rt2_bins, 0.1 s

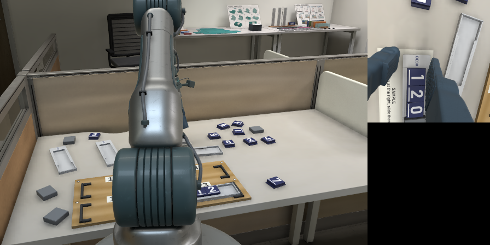R 602 -306 72, -19 -21 -96, -95 29 12, 44. Base. Camera -401 147 532, 84 -38 -38, -41 -91 0

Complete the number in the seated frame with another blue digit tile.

0 143 126 127 125 128 163 131 128 128 128
